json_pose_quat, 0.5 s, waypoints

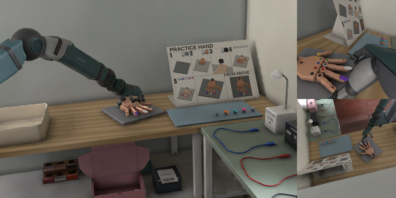R 626 543 78, -3 52 -85, 99 14 4, 72, tips 15 -12 123, 15 106 124, 6 43 74. Base. Camera 475 -910 591, 15 93 -32, 98 -18 -6
{"arm": {"position": [0.626, 0.543, 0.078], "rotation": [0.191, -0.628, -0.729, -0.194], "gripper": 0.072, "thumb": [0.015, -0.012, 0.123], "index": [0.015, 0.106, 0.124], "middle": [0.006, 0.043, 0.074]}, "base": [0.000, 0.000, 0.000]}

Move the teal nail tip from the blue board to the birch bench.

{"arm": {"position": [0.660, 0.503, 0.078], "rotation": [0.185, -0.653, -0.707, -0.200], "gripper": 0.071}, "base": [0.000, 0.000, 0.046]}
